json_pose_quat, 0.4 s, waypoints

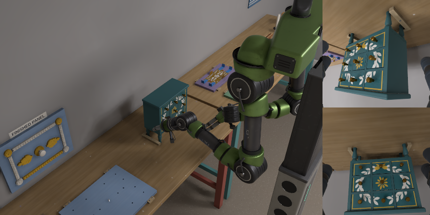R 375 -77 193, 64 -2 -77, 1 100 -1, 124, tips 0 -71 145, 12 70 147, -12 70 147. L 512 115 218, 44 -51 -74, 74 67 -2, 126, tips 0 72 145, 12 -71 147, -12 -71 147. Base. Camera -294 1188 1375, 49 -62 -61, -79 -61 -2
{"right": {"position": [0.375, -0.077, 0.193], "rotation": [0.337, 0.005, 0.941, -0.006], "gripper": 0.124, "thumb": [0.000, -0.071, 0.145], "index": [0.012, 0.070, 0.147], "middle": [-0.012, 0.070, 0.147]}, "left": {"position": [0.512, 0.115, 0.218], "rotation": [0.327, 0.377, 0.853, -0.154], "gripper": 0.126, "thumb": [0.000, 0.072, 0.145], "index": [0.012, -0.071, 0.147], "middle": [-0.012, -0.071, 0.147]}, "base": [0.000, 0.000, 0.000]}

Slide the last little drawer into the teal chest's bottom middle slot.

{"done": true}
